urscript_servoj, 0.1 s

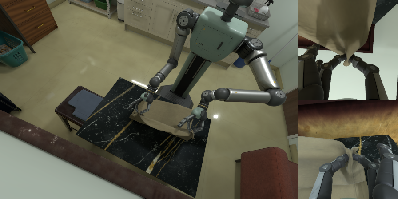R joints 9 -7 0 100 -2 -44 82, 716 -174 876, 90 9 -43, 10 -99 1, 1, tips 0 -6 143, 23 78 145, 0 13 144, -23 78 145. L joints 82 42 -97 112 -41 -68 46, 685 165 975, 89 9 -44, -9 100 0, 0, tips 0 9 143, 23 -78 145, 0 -8 146, -23 -77 145. Torso joints 712. Base. Camera 1077 -34 1709, -50 -14 -85, -50 85 15
servoj([0.1528, -0.1307, 0.0080, 1.7454, -0.0322, -0.7734, 1.4309]) # right
rq_move(254) # right
set_thumb([0.000, -0.006, 0.143]) # right
set_index([0.023, 0.078, 0.145]) # right
set_middle([0.000, 0.013, 0.144]) # right
set_ring([-0.023, 0.078, 0.145]) # right
servoj([1.4341, 0.7359, -1.6853, 1.9545, -0.7238, -1.1940, 0.7948]) # left
rq_move(255) # left
set_thumb([0.000, 0.009, 0.143]) # left
set_index([0.023, -0.078, 0.145]) # left
set_middle([0.000, -0.008, 0.146]) # left
set_ring([-0.023, -0.077, 0.145]) # left
set_torso([0.712])
set_base([0.000, 0.000, 0.0000])

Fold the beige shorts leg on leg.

servoj([0.1814, -0.1315, 0.0009, 1.7140, -0.0053, -0.7825, 1.4210]) # right
rq_move(255) # right
set_thumb([0.000, 0.019, 0.127]) # right
set_middle([0.000, -0.023, 0.122]) # right
servoj([1.4488, 0.7254, -1.7100, 1.9025, -0.6749, -1.1478, 0.7580]) # left
set_thumb([0.000, -0.017, 0.128]) # left
set_middle([0.000, 0.031, 0.117]) # left
set_ring([-0.023, -0.078, 0.145]) # left
set_base([0.000, 0.000, -0.0001])
